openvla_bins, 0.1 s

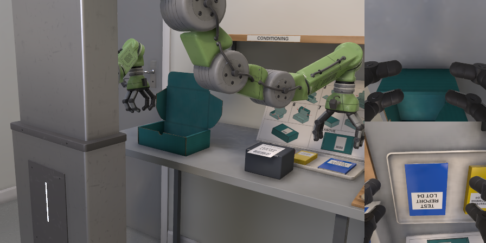R 487 56 1170, -2 97 22, -77 -16 62, 104, tips 19 -60 146, 18 60 147, -18 60 147, -18 -60 147. L -168 -40 1536, 12 99 10, 63 -16 76, 49, tips 18 33 131, 18 -33 131, -18 -32 131, -18 32 132. Base. Camera 1211, 2 -98 -22

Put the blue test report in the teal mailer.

133 142 139 128 128 128 204 128 131 128 128 126 128 128 126 128 128 130 128 128 128 128 128 128 128 99 128 128 128 128 128 128 128 128 128 128 128 128 128 128 128
